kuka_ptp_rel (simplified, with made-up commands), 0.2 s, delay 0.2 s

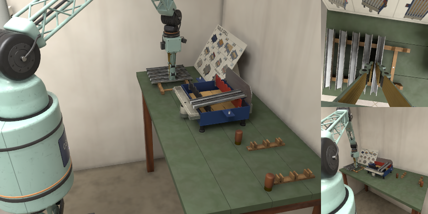R joints -47 64 77 0 39 45, 669 680 47, 0 0 -100, 3 -100 0, 11. Torso joints 227. Base. Camera 337 -987 795, 13 86 -49, 99 -17 -3

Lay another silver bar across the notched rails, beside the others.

GRIP(0.0)
